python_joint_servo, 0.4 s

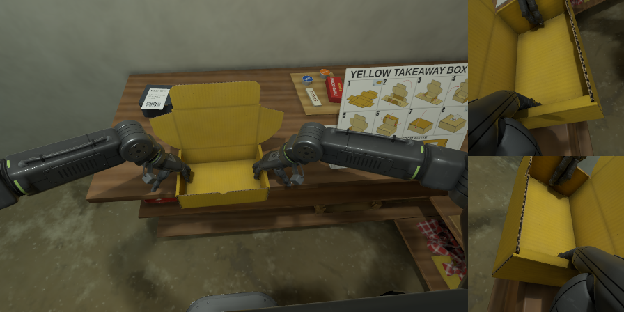R joints 62 51 -87 108 66 -52 -1, 450 -145 850, -8 -18 -98, 50 85 -20, 81, tips 12 -11 103, 20 89 104, 5 89 105, -9 34 56, -18 33 50. L joints 65 47 -87 105 70 -62 0, 453 149 863, -17 28 -94, -49 81 33, 81, tips 12 10 103, 20 -90 104, 6 -89 105, -8 -33 55, -17 -32 50. Torso joints 758. Base. Head -5 53. Camera 122 -5 1420, 60 -5 -80, -8 -100 0
right.servo_j([1.078, 0.889, -1.525, 1.879, 1.157, -0.901, -0.014])
right.gripper.move(0.081)
right.move_thumb(0.012, -0.011, 0.103)
right.move_index(0.020, 0.089, 0.104)
right.move_middle(0.005, 0.089, 0.105)
right.move_ring(-0.009, 0.034, 0.056)
right.move_little(-0.018, 0.033, 0.050)
left.servo_j([1.130, 0.823, -1.511, 1.832, 1.216, -1.084, 0.003])
left.gripper.move(0.081)
left.move_thumb(0.012, 0.010, 0.103)
left.move_index(0.020, -0.090, 0.104)
left.move_middle(0.006, -0.089, 0.105)
left.move_ring(-0.008, -0.033, 0.055)
left.move_little(-0.017, -0.032, 0.050)
torso.move(0.758)
base.move(0.000, 0.000, 0.000)
head.move(-0.081, 0.931)

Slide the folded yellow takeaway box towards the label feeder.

right.servo_j([1.073, 0.869, -1.542, 1.841, 1.179, -0.920, -0.041])
right.gripper.move(0.072)
right.move_thumb(0.012, -0.010, 0.103)
right.move_middle(0.002, 0.080, 0.108)
right.move_ring(-0.009, 0.035, 0.058)
right.move_little(-0.017, 0.033, 0.050)
left.servo_j([1.089, 0.818, -1.519, 1.803, 1.184, -1.028, -0.004])
left.gripper.move(0.072)
left.move_thumb(0.013, 0.010, 0.103)
left.move_index(0.020, -0.089, 0.104)
left.move_middle(0.002, -0.077, 0.107)
left.move_ring(-0.008, -0.033, 0.056)
torso.move(0.757)
